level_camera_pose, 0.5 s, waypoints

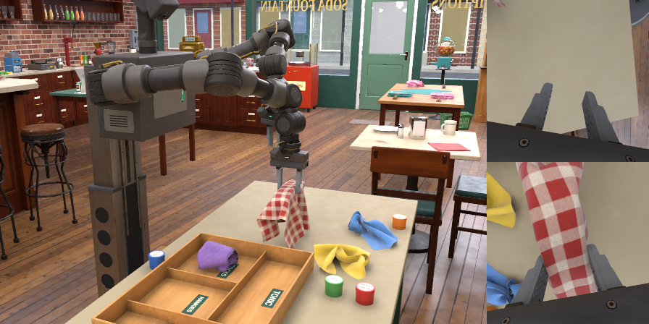R 142 482 1442, 0 100 0, -92 0 39, 48. L 115 407 1730, -1 100 1, -60 -1 80, 40. Base. Camera 657, 0 26 96, 100 0 0
R535620610500600500408500539048 L529602683499600501440499580040 B500500500

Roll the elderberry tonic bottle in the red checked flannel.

R544620607520598492410521538037
